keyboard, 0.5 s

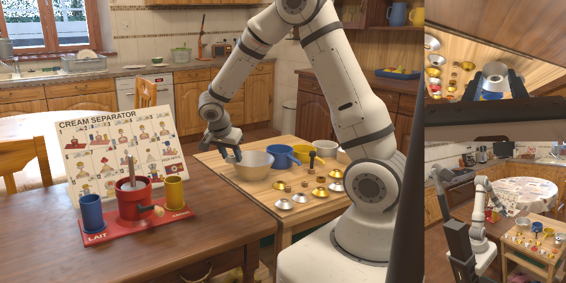R 53 425 1049, 28 86 43, -84 0 54, 42. Base. Camera 582, -1 33 94, 100 3 0

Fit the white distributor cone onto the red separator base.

> a108 r33 s42 e4 x8
